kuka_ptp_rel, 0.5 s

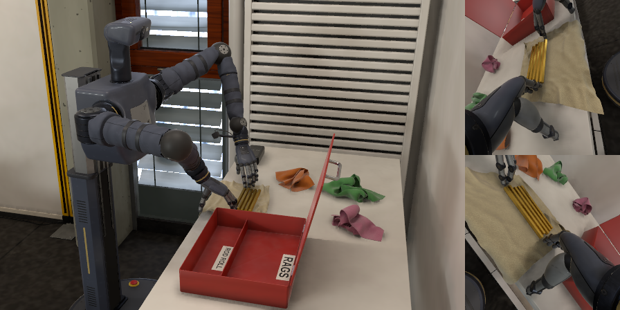R joints 92 15 -124 121 -146 64 -79, 398 12 822, -4 -5 -100, 89 45 -6, 96, tips 15 -12 123, 21 106 124, 4 106 125, -13 107 121, -28 104 102. L joints -51 125 3 119 15 1 65, 401 296 822, 0 7 -100, -57 82 6, 96, tips 15 12 123, 21 -106 124, 4 -107 126, -13 -107 122, -28 -104 102. Torso joints 679. Base. Camera 1031 -1624 1747, -31 87 -38, 94 33 0

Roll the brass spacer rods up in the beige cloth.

R: PTP_REL {A1 -0.46, A2 -0.20, A3 -0.18, A4 -0.49, A5 -0.39, A6 -0.14, A7 0.07}
L: PTP_REL {A1 -1.07, A2 -0.21, A3 0.83, A4 -0.25, A5 -0.08, A6 -0.35, A7 -0.16}
